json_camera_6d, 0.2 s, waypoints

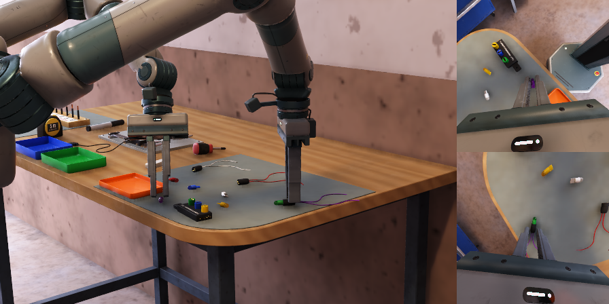R 134 88 1580, 2 97 23, -7 -23 97, 21. L -146 84 1622, 4 98 -19, -100 3 -4, 14. Camera 1333, -3 -97 -24
{"right": {"position": [0.134, 0.088, 1.580], "rotation": [-0.997, 0.039, -0.066, -0.073, -0.232, 0.970], "gripper": 0.021}, "left": {"position": [-0.146, 0.084, 1.622], "rotation": [0.037, -0.194, -0.980, -0.998, 0.033, -0.045], "gripper": 0.014}}

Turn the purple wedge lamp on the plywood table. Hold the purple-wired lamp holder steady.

{"right": {"position": [0.135, 0.098, 1.582], "rotation": [-0.997, 0.047, -0.064, -0.073, -0.241, 0.968], "gripper": 0.021}, "left": {"position": [-0.144, 0.092, 1.624], "rotation": [0.034, -0.194, -0.980, -0.998, 0.040, -0.043], "gripper": 0.014}}
